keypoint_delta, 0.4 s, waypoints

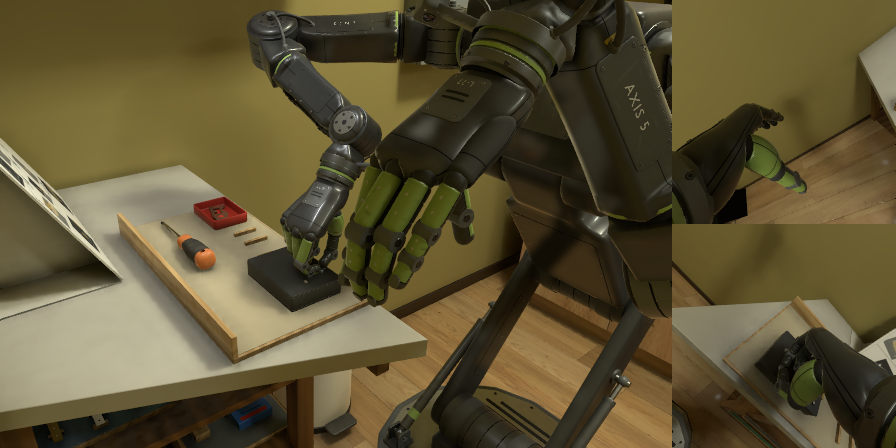R -19 437 715, 0 100 0, -62 0 -78, 0, tips 18 37 106, 19 55 108, 6 44 67, -10 42 60, -21 40 54. L 64 206 370, 0 100 0, 80 0 60, 96, tips 15 12 123, 21 -106 124, 4 -106 125, -13 -107 122, -28 -104 102. Base. Camera 470, 1 44 90, 100 -2 0

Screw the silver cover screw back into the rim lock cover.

R500502502505500498497500506t501512493i502488493m500501499r500501498l500501499 L500500501500500499500499499 B500500500
